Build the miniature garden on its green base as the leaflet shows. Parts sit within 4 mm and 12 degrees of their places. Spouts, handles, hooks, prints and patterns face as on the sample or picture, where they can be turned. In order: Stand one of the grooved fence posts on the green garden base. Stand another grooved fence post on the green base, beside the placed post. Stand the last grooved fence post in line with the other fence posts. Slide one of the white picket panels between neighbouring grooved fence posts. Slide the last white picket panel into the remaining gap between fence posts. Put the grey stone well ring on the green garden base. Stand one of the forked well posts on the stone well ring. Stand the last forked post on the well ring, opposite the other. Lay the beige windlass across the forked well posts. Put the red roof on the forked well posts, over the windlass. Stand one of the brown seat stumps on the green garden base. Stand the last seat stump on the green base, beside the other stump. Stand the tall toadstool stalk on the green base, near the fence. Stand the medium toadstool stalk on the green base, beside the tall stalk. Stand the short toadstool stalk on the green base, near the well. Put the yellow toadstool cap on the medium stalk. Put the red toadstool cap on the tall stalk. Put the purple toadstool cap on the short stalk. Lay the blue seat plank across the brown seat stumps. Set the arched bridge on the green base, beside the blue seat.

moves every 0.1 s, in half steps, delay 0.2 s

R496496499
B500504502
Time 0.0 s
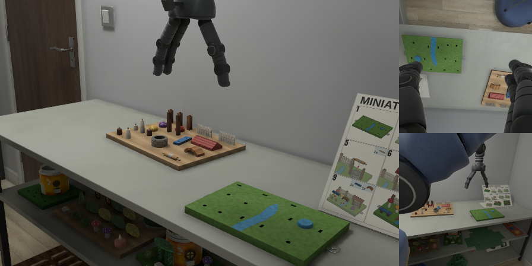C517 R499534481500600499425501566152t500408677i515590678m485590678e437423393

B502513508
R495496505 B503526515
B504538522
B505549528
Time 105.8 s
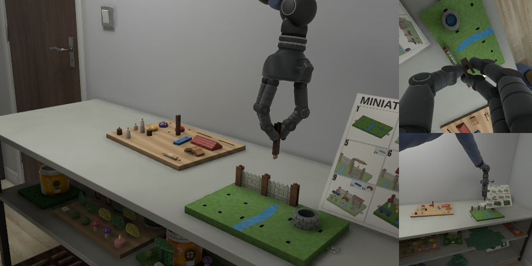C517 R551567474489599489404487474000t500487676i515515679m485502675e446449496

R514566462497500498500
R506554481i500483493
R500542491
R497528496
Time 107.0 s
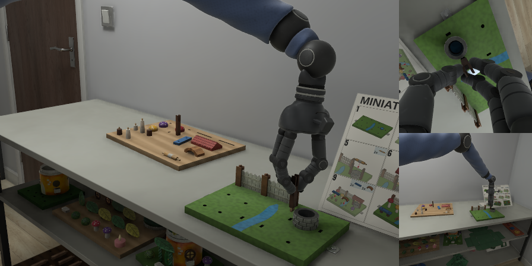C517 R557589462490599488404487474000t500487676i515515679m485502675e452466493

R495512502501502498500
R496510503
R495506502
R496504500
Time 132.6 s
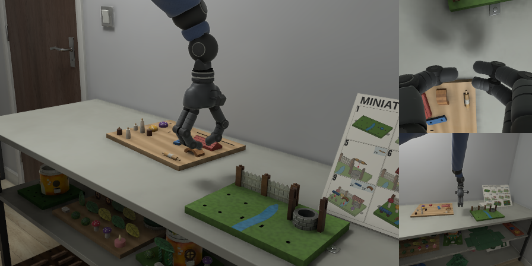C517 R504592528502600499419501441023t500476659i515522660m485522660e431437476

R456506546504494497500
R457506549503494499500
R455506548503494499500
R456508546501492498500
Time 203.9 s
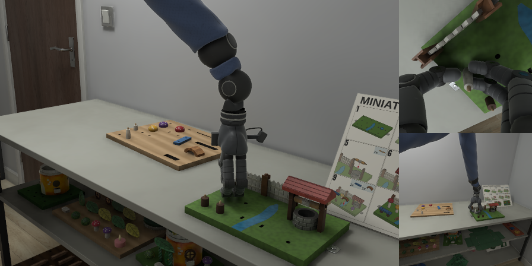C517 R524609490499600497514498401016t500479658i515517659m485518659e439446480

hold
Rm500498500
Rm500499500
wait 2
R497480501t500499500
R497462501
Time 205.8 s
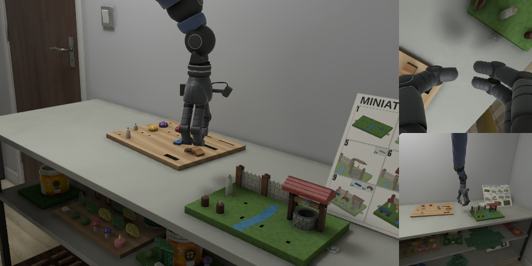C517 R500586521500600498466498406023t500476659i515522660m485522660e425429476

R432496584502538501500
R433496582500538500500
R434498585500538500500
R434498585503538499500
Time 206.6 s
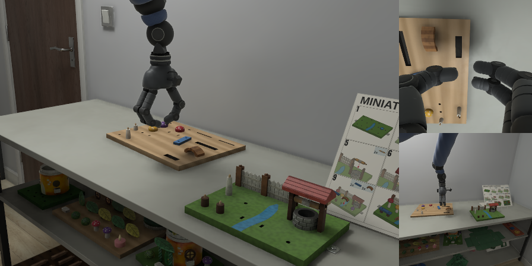C517 R472585559501600498420499440023t500476659i515522660m485522660e432437480

R433502582500538500500
R435504583500538500500
R435508583503538499500e535524556
R435512578503538499500e531518563
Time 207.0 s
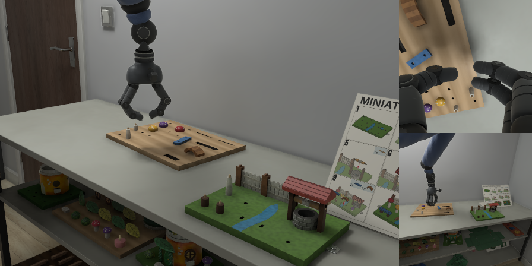C517 R458586577501600498406500465023t500476659i515522660m485522660e440442490

R446518568502532501500e528518564
R456528553502524501500e525520558
R474536529502514501500
R491538509
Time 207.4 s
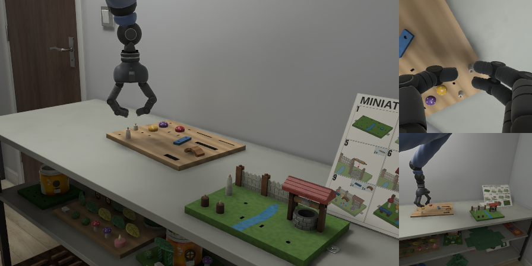C517 R446591593502600498401501490023t500476659i515522660m485522660e445444505

R498530499
R499518497
R498506499
R496500500
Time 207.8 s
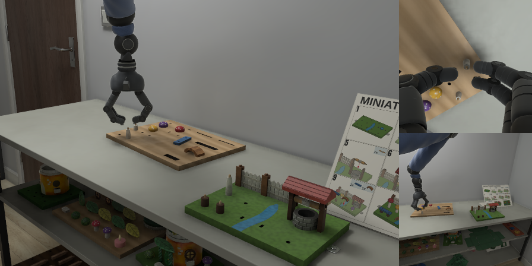C517 R444598595501600498400501494023t500476659i515522660m485522660e448448509

hold
hold
R498508499
R498518499
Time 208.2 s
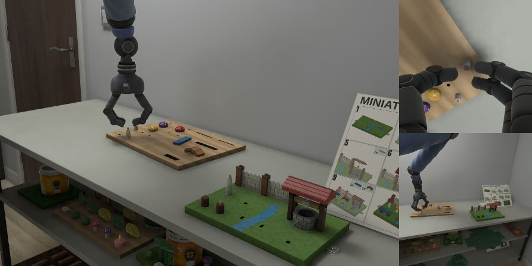C517 R444599596501600499400501494023t500476659i515522660m485522660e448448509

R498528499
R498532499501502498500
R498530499
R498522499
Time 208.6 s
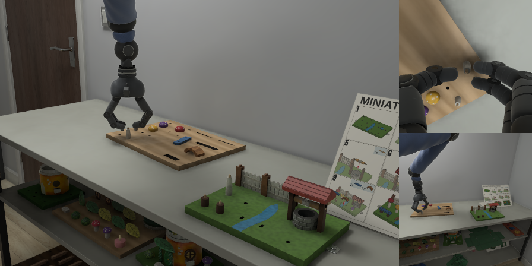C517 R444604596501600498400501494023t500476659i515522660m485522660e450452511

R498514499
R498508499
hold
hold
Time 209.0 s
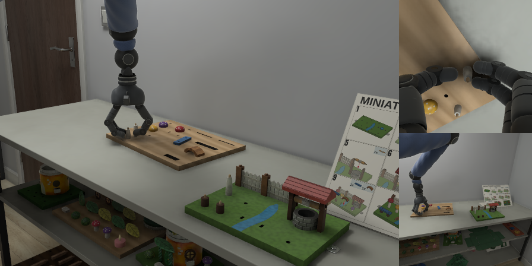C517 R445609595502600499400502494023t500476659i515522660m485522660e452454513

Rt500505500i500496500m500496500
Ri500495500m500495500
Rt500505500i500495500m500495500
Rt500504500i500495500m500495500
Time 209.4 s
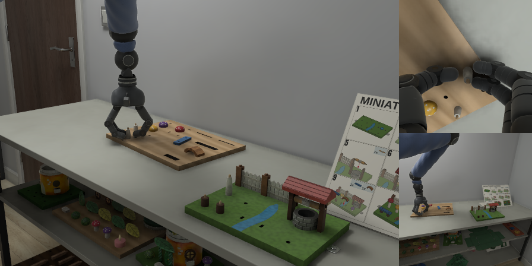C517 R445610595502600499400502494017t500479659i515519660m485519660e452454513

Rt500503500i500495500m500495500
Rt500503500i500495500m500495500
Rt500503500i500495500m500495500
Rt500504500i500495500m500495500
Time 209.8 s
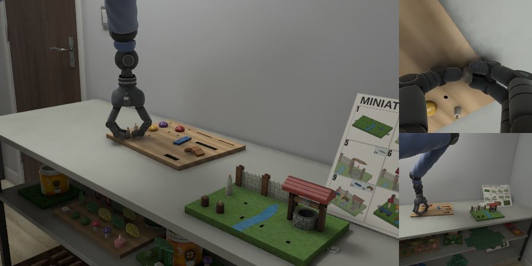C517 R445610595502600499400502494008t500483659i515514660m485514660e452454513

Rt500499500i500494500m500499500
Rt500500499i500499499m500499499
Rt500502498i500498498m500498498
hold
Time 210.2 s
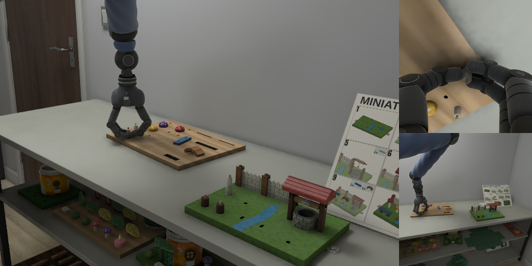C517 R445610595502600499400502494005t500484659i515510661m485511661e452454512

R497496501t500504498i500498498m500497498
R496490500m500497499
R496484500
R498476499
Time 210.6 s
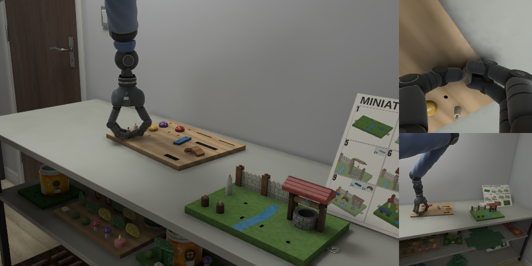C517 R445609596502600499400502494003t500485658i515510660m485510660e452454512

R498472499
R497474501
R497480498
R498486499
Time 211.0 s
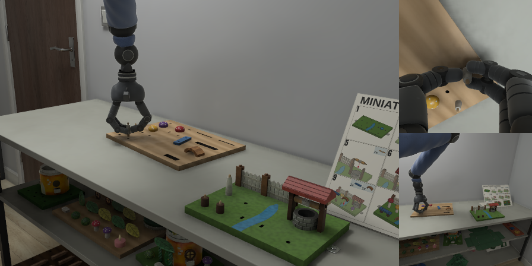C517 R445604596502600499400502494003t500485658i515510660m485510660e450452510

hold
Ri500497499
hold
R497494498
R497482496t500504499
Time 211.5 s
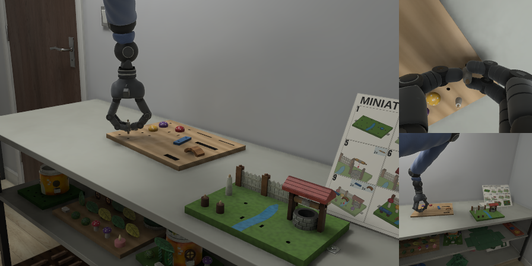C517 R445603596502600499400502494003t500485658i515510660m485510660e450451510

R502466492
R513450480
R524442465t500503498e476476445
R537446447e459446454
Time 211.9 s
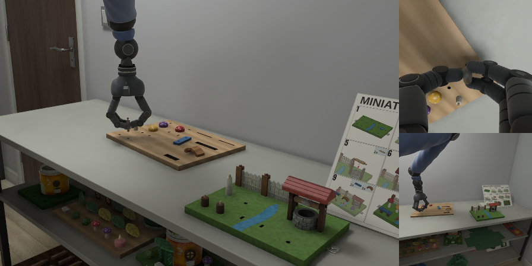C517 R445599594502600499400502494002t500486659i515510660m485510660e447448504

R549452433t500504498i500496498m500497498e448428462
R558458425500502500500t500502499i500497499m500498499e452448450
R562468418e463476436
R566476411500502500500t500503499e468488438
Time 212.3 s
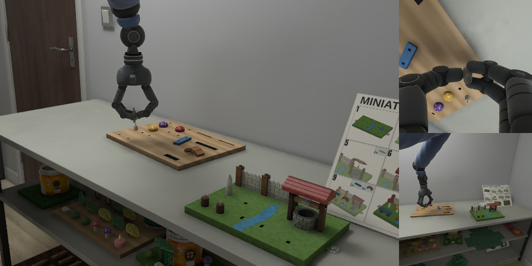C517 R455588582501600499400501495002t500486658i515510660m485510660e437436493

R566480411498502499500t500503498i500497498m500497499
R565484413t500504498
R563486412499502497500i500496498
R566490411t500503498i500497498
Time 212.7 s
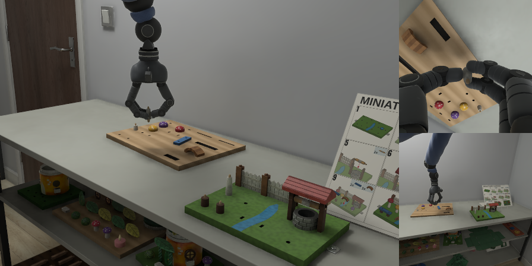C517 R469583563501600500400501496002t500485658i515510660m485510660e430433480

R566492411498502499500t500504498
R565494413498502499500e488496484
R566496411e490498485
R564496410499502497500e494504485
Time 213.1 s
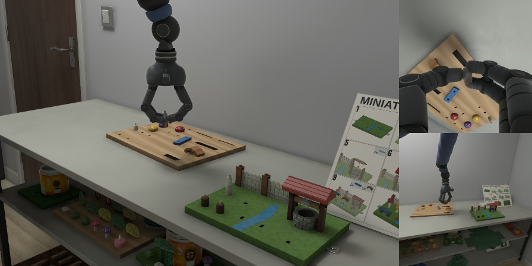C517 R484582544501600500400501498002t500486658i515510660m485510660e425431473

R563498412501504498500e500508488
R566498411e505512491
R566500411
R566502411498502499500
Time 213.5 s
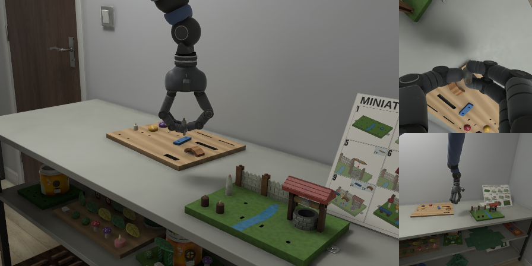C517 R498582525501600501400501500002t500486658i515510660m485510660e423431470

R563504412
R563508412499502497500
R563510412499502497500
R563516412
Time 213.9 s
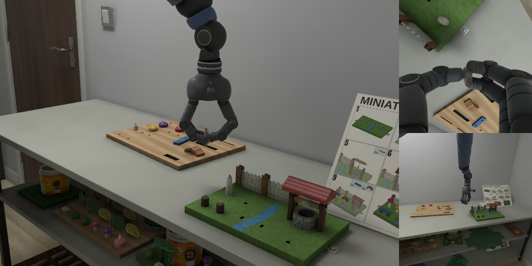C517 R513583505500600501400500501002t500486658i515510660m485510660e425435469

R561522415501502498500
R554528425
R544532438499502497500
R529532457
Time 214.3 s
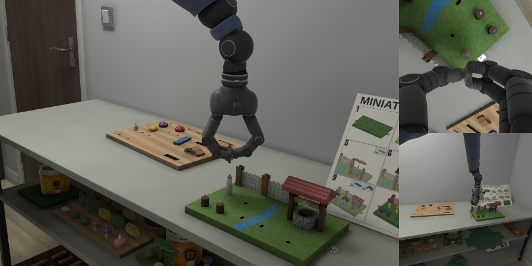C517 R527588487500600502400500502002t500486658i515510660m485510660e430443468

R517532473
R508524486
R501518494
R498508499
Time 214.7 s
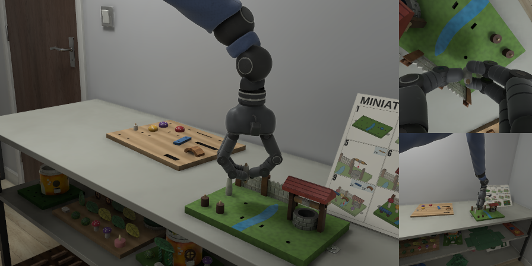C517 R534595478501600502400501503002t500486658i515510660m485510660e434450468

hold
hold
hold
hold
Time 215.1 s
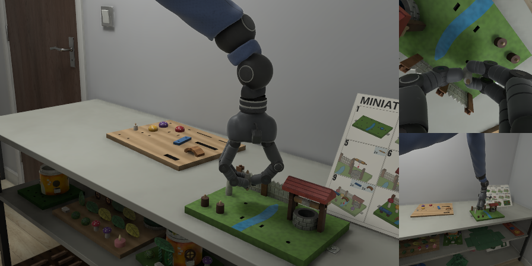C517 R534598478501600501400501503002t500486658i515510660m485510660e435450468

R498504499499502502500
R497514498
R497524498499500502500
R497528498499500502500
R497522498
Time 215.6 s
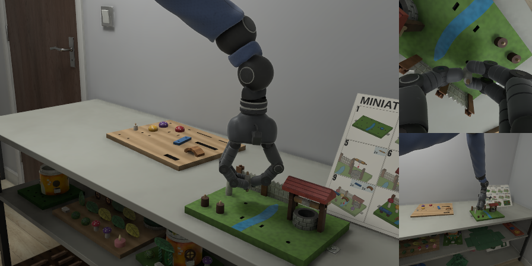C517 R534600478500600501400500504002t500486658i515510660m485510660e436453468

R497514498
R497506501
R497506501
R498506499
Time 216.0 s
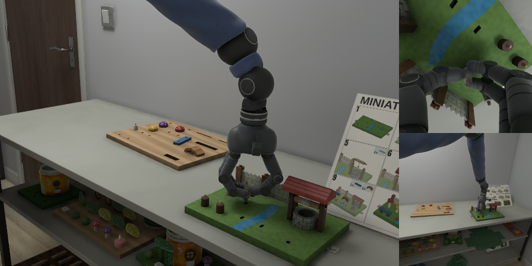C517 R534605478499600500400499504002t500486658i515510660m485510660e438456468

R497506498
hold
hold
R498498499
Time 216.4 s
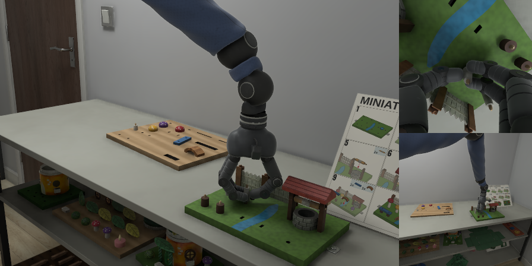C517 R534607478499600500400499504002t500486658i515510660m485510660e438457468

hold
hold
R497500501
R497502501
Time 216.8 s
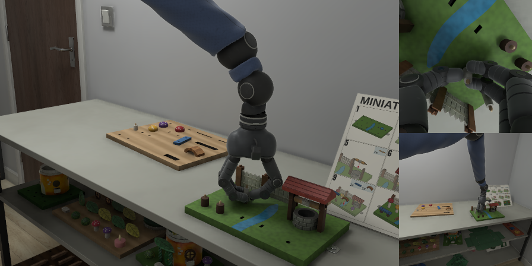C517 R534607478500600500400499504002t500486658i515510660m485510660e438457468

R497504498
R497506498
R497508501
R497508501
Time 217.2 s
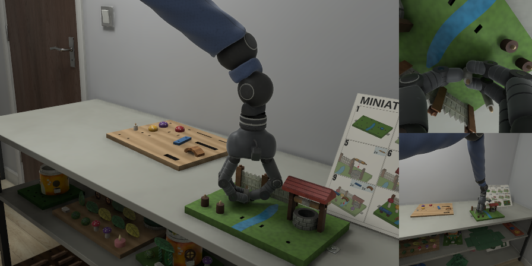C517 R534608478500600500400500504002t500486658i515510660m485510660e439457468

R497508498
R497508498
hold
hold
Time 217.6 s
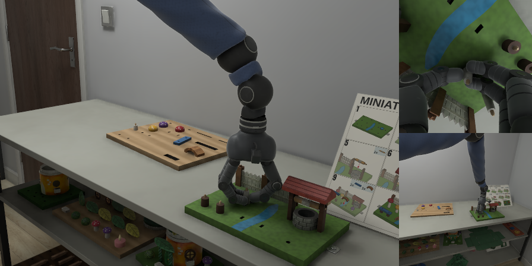C517 R534609478500600500400500504001t500486657i515510659m485510659e439458468

R497502501
R497498501t500503499
Rt500500499i500501500m500501500
R497496498t500495501i500506501m500507501
Rt500491501i500510500m500511500
Rt500491502i500511501m500511501
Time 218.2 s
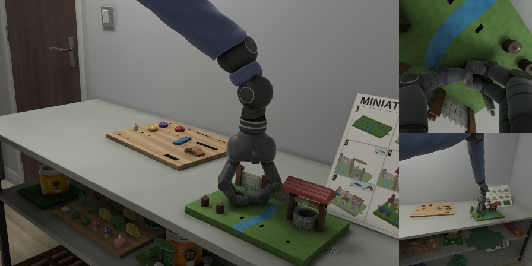C517 R534609478500600500400500504004t500485657i515512659m485511659e439458468

R497496501t500495501m500509501
Ri500503500m500504500
Rm500501500
hold
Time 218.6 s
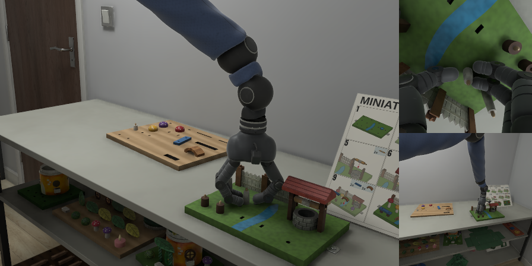C517 R534609478500600500400500504022t500477659i515522660m485522660e439458468

Rm500499500
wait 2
R496480500t500499500
R495462502
R491440511
R485430523500502500500m500501500
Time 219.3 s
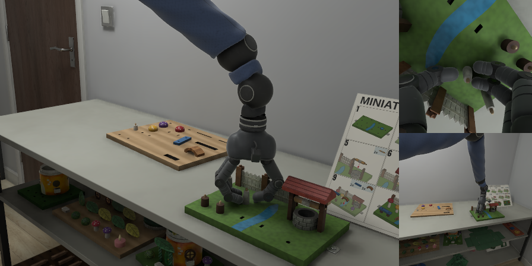C517 R534606478500600500400500504022t500477659i515522660m485522660e438456468

R471424543499506502500
R458428563499508502500
R449444579500510500500
R444460588500510500500
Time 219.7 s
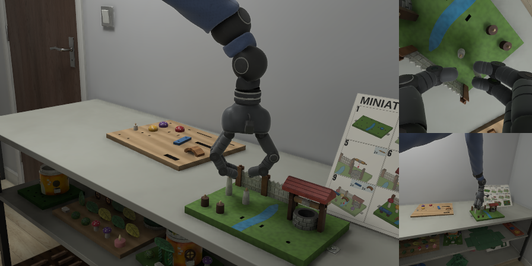C517 R528591487500600500400500507023t500476659i515522660m485522660e432444469

R441478593502512501500
R440488595501512503500
R440494595499512502500
R439496597500512500500
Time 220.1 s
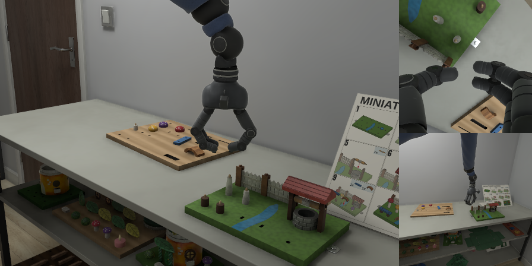C517 R516586507500600500401500516023t500476659i515522660m485522660e428439469

R437496596502512501500
R438496594502510501500
R440498595502510501500
R438498594502512501500
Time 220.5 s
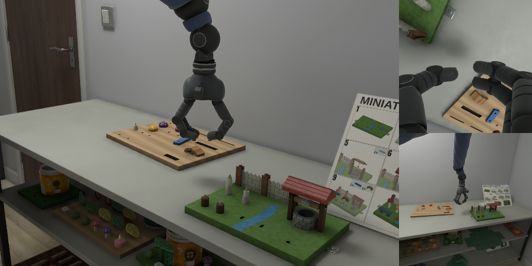C517 R504585527501600499403501524023t500476659i515522660m485522660e429439470

R438498594502512501500e524518523
R438496594500512500500
R437496596499512502500
R438498594502512501500
